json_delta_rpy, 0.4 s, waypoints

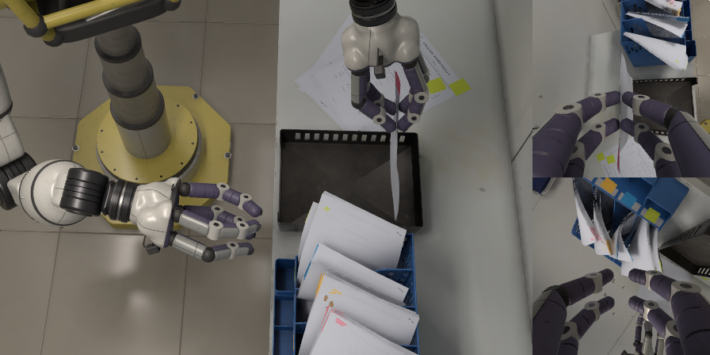R 762 108 1029, 51 85 -17, -75 34 -57, 27, tips 30 -26 234, 29 27 234, -29 27 234, -29 -26 234. L 667 474 1123, 45 12 -88, -37 -88 -31, 0, tips 29 13 235, 29 -12 235, -29 -14 235, -29 10 236. Camera 1298 -55 2491, -39 15 -91, 36 93 0

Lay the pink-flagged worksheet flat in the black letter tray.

{"right": {"grip": 0.14, "thumb": {"thumb_x": 0.0, "thumb_y": -0.9, "thumb_z": -0.3}, "index": {"index_x": 0.0, "index_y": -0.1, "index_z": -0.1}, "middle": {"middle_x": 0.0, "middle_y": 0.0, "middle_z": -0.1}, "ring": {"ring_x": 0.0, "ring_y": -0.1, "ring_z": -0.1}}, "left": {"position": {"x": 1.0, "y": 2.3, "z": -91.9}, "rotation": {"roll": 12.3, "pitch": -0.7, "yaw": 1.6}, "thumb": {"thumb_x": 0.4, "thumb_y": -14.6, "thumb_z": -6.7}, "index": {"index_x": 0.0, "index_y": 22.6, "index_z": -9.8}, "middle": {"middle_x": 0.0, "middle_y": 21.8, "middle_z": -9.7}, "ring": {"ring_x": 0.0, "ring_y": -22.6, "ring_z": -10.6}}}
